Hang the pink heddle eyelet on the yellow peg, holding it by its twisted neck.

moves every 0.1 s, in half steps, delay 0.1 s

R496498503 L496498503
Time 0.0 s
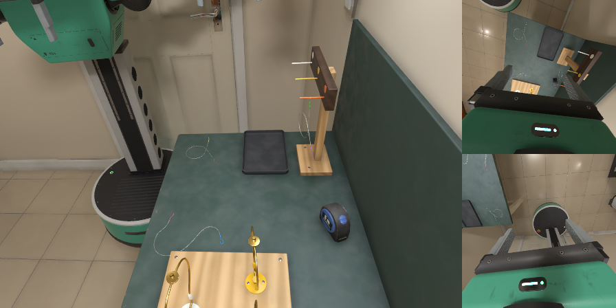C542 R386552404500600501400500495110e294510412 L497543411500600500600500505110e507503503

R496502503 L498500504
R499510502e504514500 L498508504e500510496
R499522502e504526500 L496520503e498522495
R496532503e503536499 L497532501e498532495
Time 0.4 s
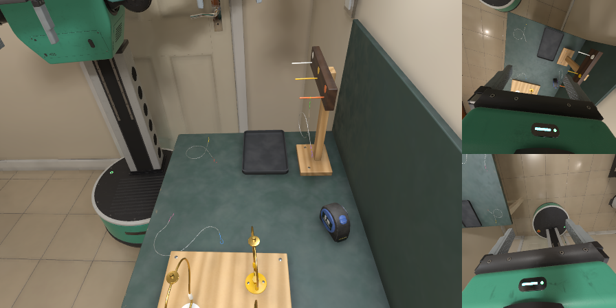C542 R386554404500600501400500495110e294511412 L496545412500600500600500505110e508504503

R496540503e503542499 L499540502e500538496
R497548501e502548496 L498548504e502544496
R498544504e504546497 L496544503e502542496
R498538504e503540499 L496536503e500538496
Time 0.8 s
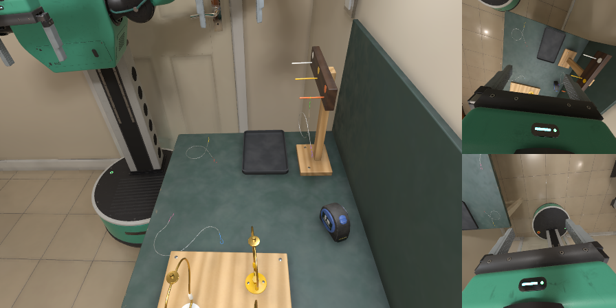C542 R386564404500600501400500495110e294520412 L497555412500600500600500505110e508513503

R496536503e503540499 L496536503e497536496
R496538503e503542499 L498538504e497538496
R498540504e503544499 L498538504e500540496
R499536502e504542500 L497534501e500538496
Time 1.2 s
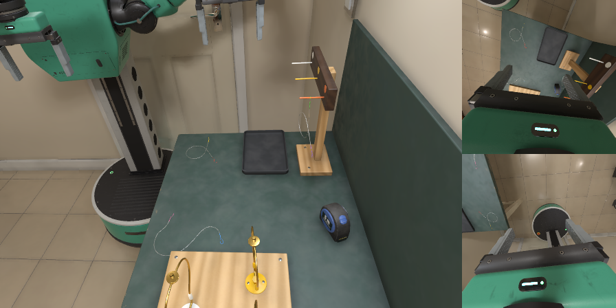C542 R386574404500600501400500495110e294531412 L497565412500600500600500505110e508524504

R499536502e503542499 L497536501e498538495
R496536503e503540499 L498536504e497538496
R496538503e503540499 L498536504e499538497
R496538503e503540499 L496536503e500536496
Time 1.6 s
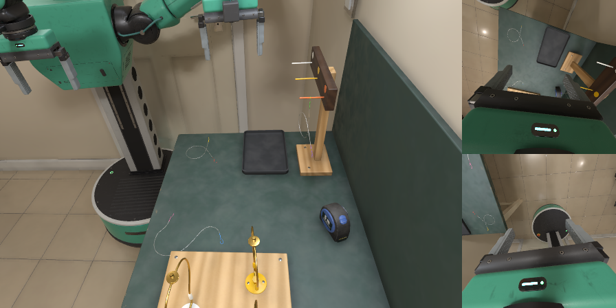C542 R386582404500600501400500495110e294538412 L497573412500600500600500505110e508531503

R499534502e503538499 L496532503e498534495
R499534502e503540499 L498534504e497536496
R496536503e503542499 L499536502e497538496
R496540503e503544499 L497540501e500540496
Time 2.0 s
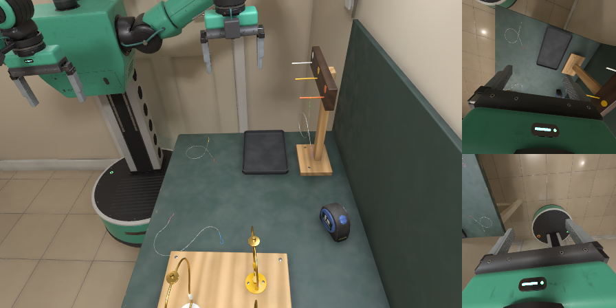C542 R386591404500600501400500495110e294549412 L497582412500600500600500505110e508541503

R497538501e503542499 L496536503e500538496
R499534502e504538500 L498532504e497536496
R498524504e505534503 L498524504e496532496
R498512504e504522502 L496512503e496520496
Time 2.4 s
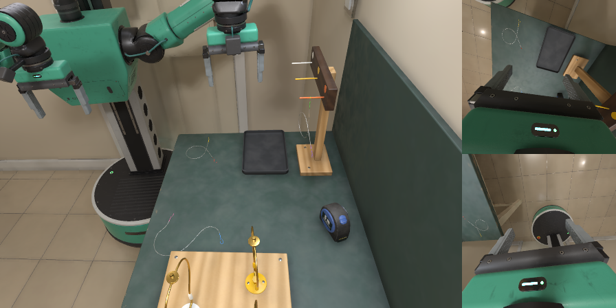C542 R386598404500600501400500495110e294555412 L497589412500600500600500505110e508548503

hold
hold
R497500501 L499500502
hold
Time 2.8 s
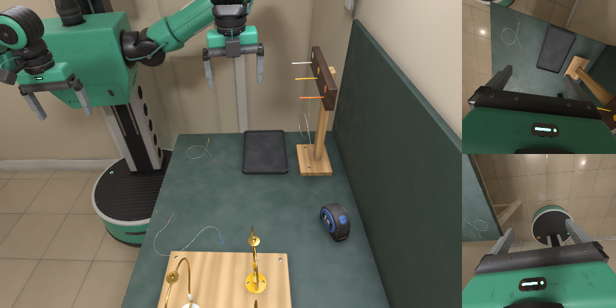C542 R386599404500600501400500495110e294557413 L496590412500600500600500505110e507550503

hold
L487502489500502500460
L473506473500504500460
L459510457498506499460
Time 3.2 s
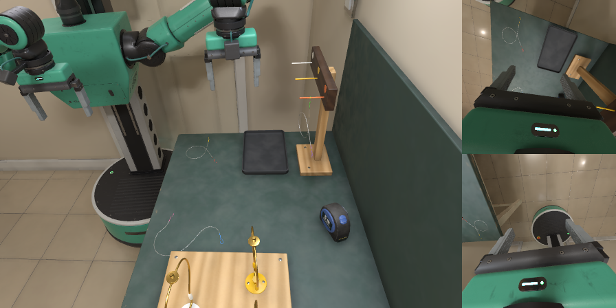C542 R386599404500600501400500495110e294558412 L494591408500600500600500503076e506548500

L450514444498510499460
L444520434500510500460
L437524429500510500477
L436526426497512501500
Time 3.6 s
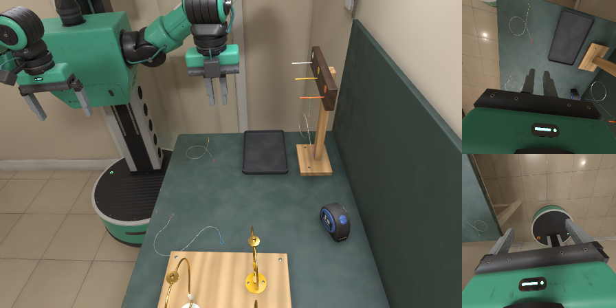C542 R386599404500600501400500495110e294558412 L484595396500600501600500497014e501543490

L436526426497512501500
L436530426497512501500
L436534426497512501500
L437538429498512499500e463516417
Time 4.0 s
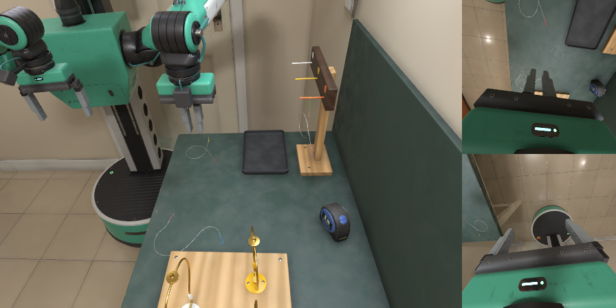C542 R386599404500600501400500495110e294557412 L470602379500600500599500488014e492539473

L439540429496512498500e468530417
L443548431497512501500
L447554436497512501500
L451562442497512501500
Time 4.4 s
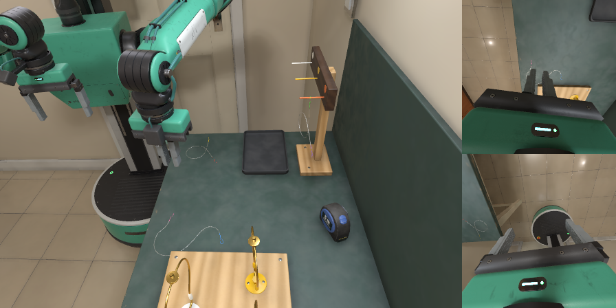C542 R386600404500600501400500495110e294557412 L456615361500600500597500477014e481545451

L455570451497510501500
L469568464497506501500
L481558479498504499500
L491542491
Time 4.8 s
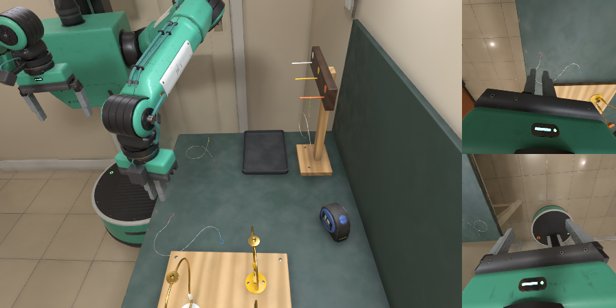C542 R386600404500600501400500495110e294557413 L450628353500600499596500472014e476550442

L495528497
L497516501
L499506502
L499502502
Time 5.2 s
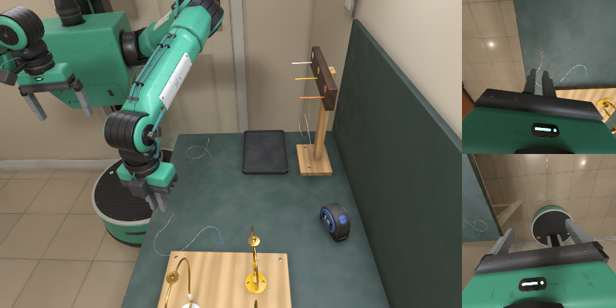C542 R386599404500600501400500495110e294557413 L449634352500600499596500472014e475553439

hold
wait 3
L498496504
L497494505
hold
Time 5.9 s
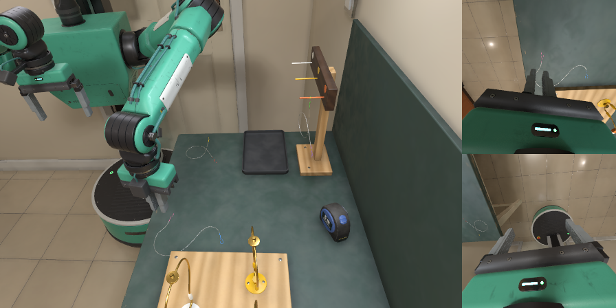C542 R386599404500600501400500495110e294557412 L449635352500600499596500472014e475553440

L496496503
hold
hold
L501514503500498500500
L504530502500496500500
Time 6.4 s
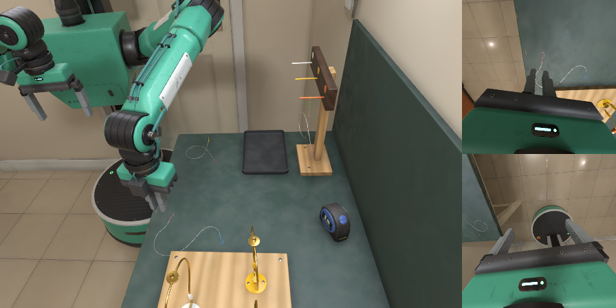C542 R386599404500600501400500495110e294557412 L449634353500600499596500472014e475553440

L504538502500496500500
L504536502499494502500
L503534504
L501534503500496500500
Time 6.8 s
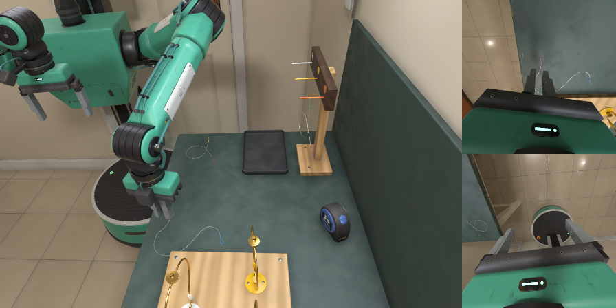C542 R386600404500600501400500495110e294557412 L450643353499600499597500476014e476557438

L499526502
L499514502
L499508502
L499504502
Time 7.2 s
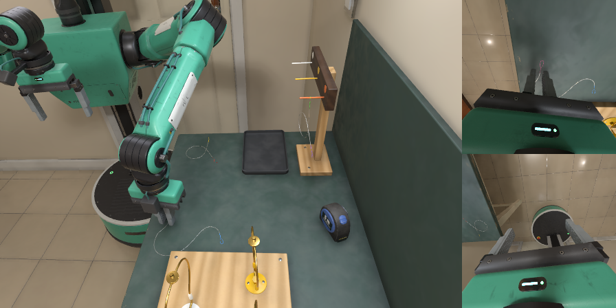C542 R386600404500600501400500495110e294557412 L450648353499600499597500477014e476559437

hold
hold
L499502502500500500497
hold
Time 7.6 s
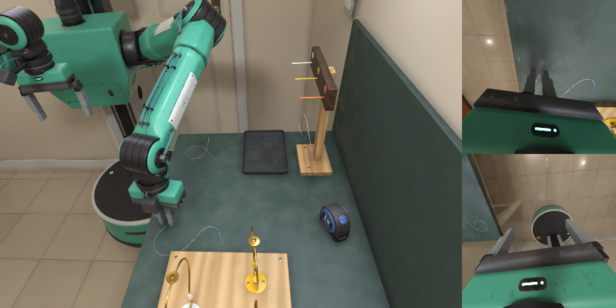C542 R386599404500600501400500495110e294557412 L450648353500600499597500477012e476559437

L496500503500500500497
hold
L496500503500500500497
hold
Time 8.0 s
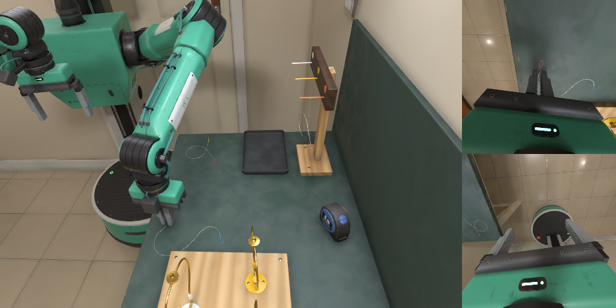C542 R386599404500600501400500495110e294557412 L450648353500600499597500477001e476559437

hold
hold
hold
hold
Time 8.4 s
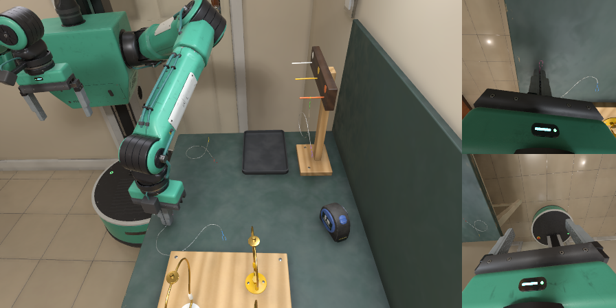C542 R386599404500600501400500495110e294557412 L450648353500600499597500477001e476559437

hold
hold
hold
L499492502
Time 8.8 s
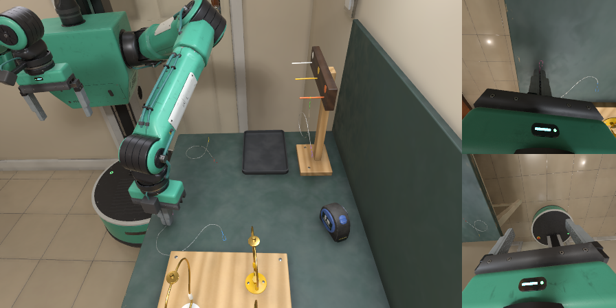C542 R386599404500600501400500495110e294557412 L450648353500600499597500477001e476559437

L499480502
L497462501498500499500
L496452503
L498454504
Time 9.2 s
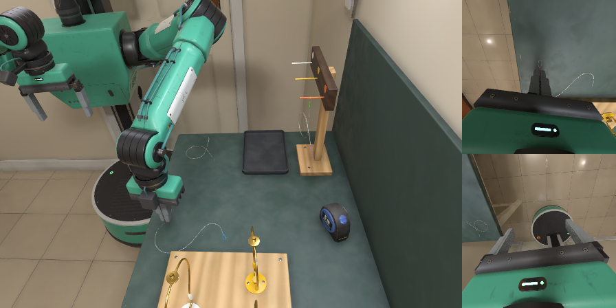C542 R386599404500600501400500495110e294557412 L450642353500600498597500477001e476556439

L499466502
L499480502
hold
hold
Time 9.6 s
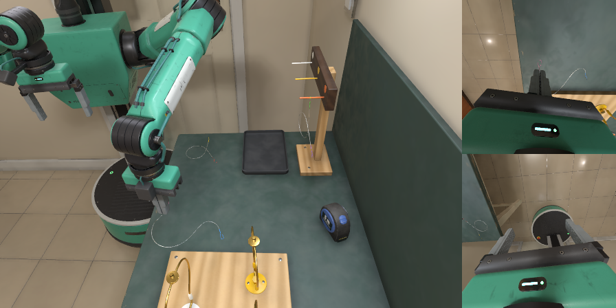C542 R386599404500600501400500495110e294557412 L450637353500600498597500477001e476554440

hold
hold
hold
hold
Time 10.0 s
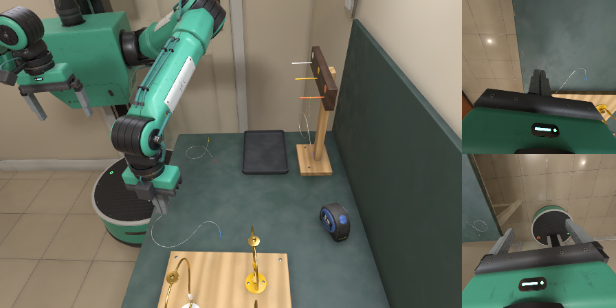C542 R386599404500600501400500495110e294557412 L450637353500600498597500477001e476554440

L497498501500500500497
hold
hold
hold
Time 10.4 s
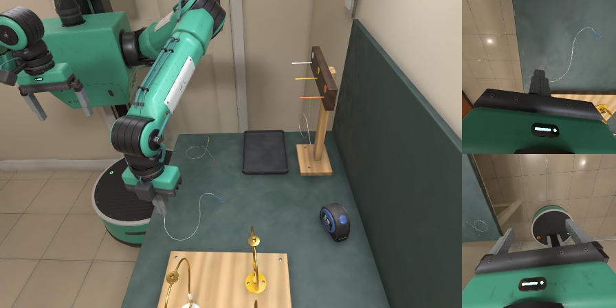C542 R386599404500600501400500495110e294557412 L450638353500600498597500477000e476554440

hold
hold
hold
hold
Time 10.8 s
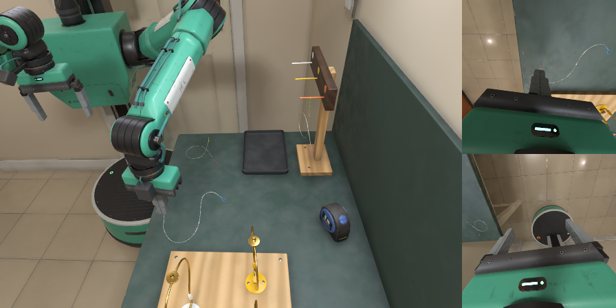C542 R386599404500600501400500495110e294557412 L450637353500600498597500477000e476554440

hold
hold
hold
hold
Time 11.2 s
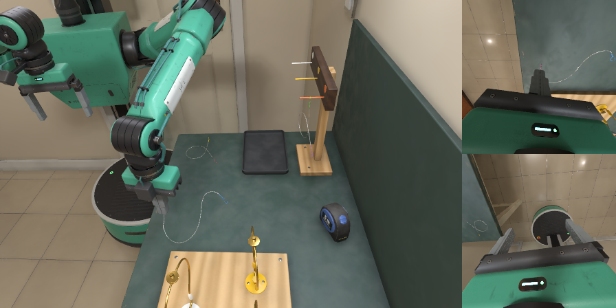C542 R386599404500600501400500495110e294557412 L450637353500600498597500477000e476554440

hold
hold
hold
hold
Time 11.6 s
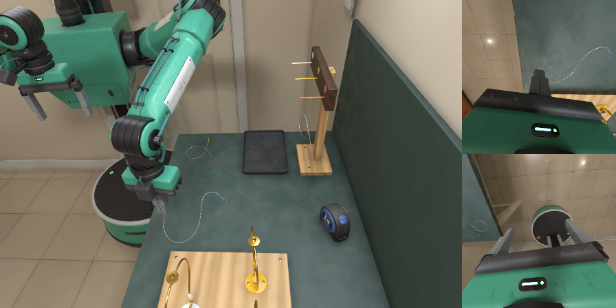C542 R386599404500600501400500495110e294557412 L450637353500600498597500477000e476554440

hold
hold
L500480504
L503460508500502500500
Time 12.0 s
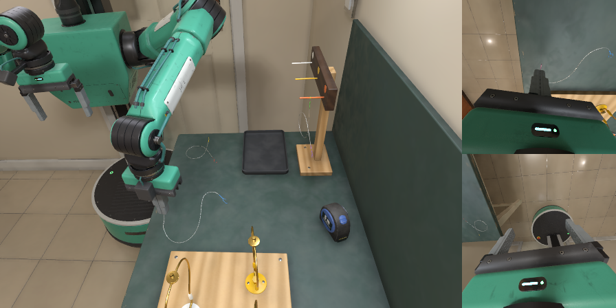C542 R386600404500600501400500495110e294557412 L450636353500600498597500477000e476554440

L510440516499510497500
L518430522501522494500
L530434530504536484500
L537444534504544473500e510484521
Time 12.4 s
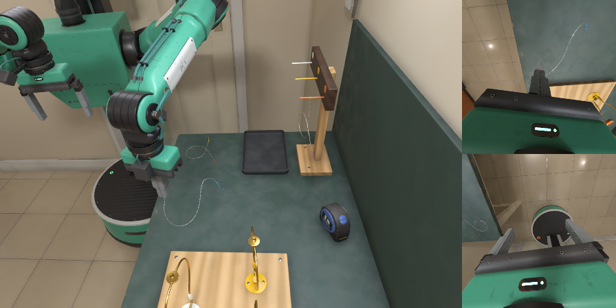C542 R386599404500600501400500495110e294557412 L455623357506600499592494461000e478548446

L539450537507546468500e508486520
L543454539511546465500e503482517
L545458540515546465500e510492516
L546460543518544464500e512494517
